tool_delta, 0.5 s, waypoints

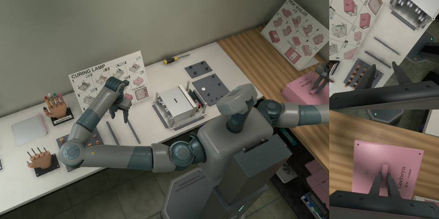R 958 1346 1096, 0 100 -1, -53 1 85, 20. L -178 1277 820, 0 100 0, 94 0 -34, 60. Base. Camera 1464, 3 82 57, 100 -4 0

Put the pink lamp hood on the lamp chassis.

R508506456499500498480 L500500500500500500500 B500500500
